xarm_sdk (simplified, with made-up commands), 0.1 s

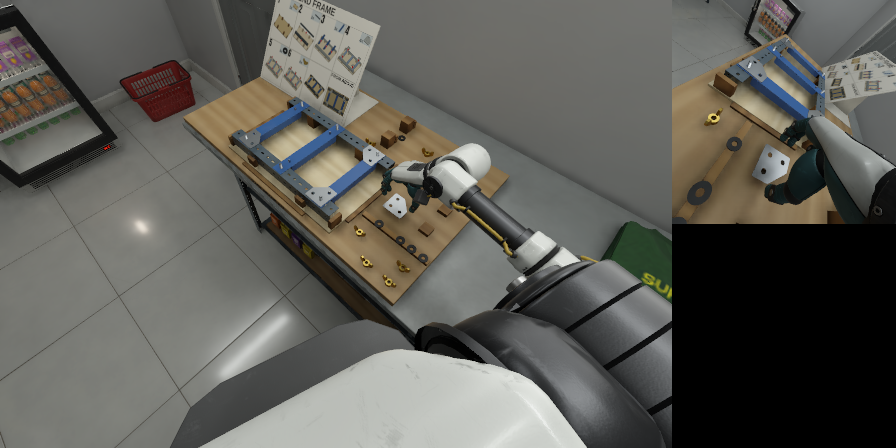R 416 -392 74, 2 1 -100, 95 32 2, 69, tips 15 5 125, 24 89 126, 6 88 125, -10 40 66, -21 39 60. Base. Head -26 57. Camera 53 -36 709, 48 -23 -84, -44 -90 0
arm.set_servo_cartesian([415.7, -392.3, 74.1, 178.7, 0.0, 108.4])
arm.set_gripper_position(609)
arm.move_thumb(14.9, 4.8, 124.5)
arm.move_index(24.0, 88.6, 125.7)
arm.move_middle(6.2, 88.4, 125.0)
arm.move_ring(-10.0, 39.9, 65.9)
arm.move_little(-21.0, 38.8, 59.6)
base.move(0.0, 0.0, 0.0)
head.move(-25.9, 57.3)

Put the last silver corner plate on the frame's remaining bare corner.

arm.set_servo_cartesian([414.5, -393.2, 70.5, 178.7, -0.1, 109.0])
arm.move_thumb(15.1, 4.0, 124.4)
arm.move_index(24.0, 88.7, 125.7)
arm.move_middle(6.2, 88.6, 125.0)
arm.move_ring(-10.0, 40.1, 65.3)
arm.move_little(-20.7, 38.7, 59.6)
base.move(0.1, 0.1, 0.0)
